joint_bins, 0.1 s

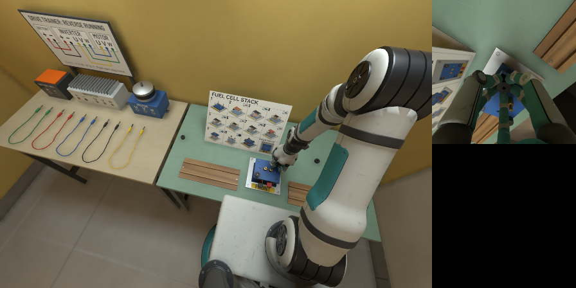R joints 2 33 130 0 17 -162, 445 -13 95, 0 0 -100, -94 35 0, 21, tips 0 -18 146, 17 -6 146, 11 16 146, -11 15 146, -18 -6 146. Torso joints 838. Base. Camera 8 204 909, 50 13 -86, 25 -97 0

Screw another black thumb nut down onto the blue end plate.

128 129 128 128 128 128 10 128 127 129 128 128 128 129 129 129 127 130 129 128 128 128 128 128 128 128
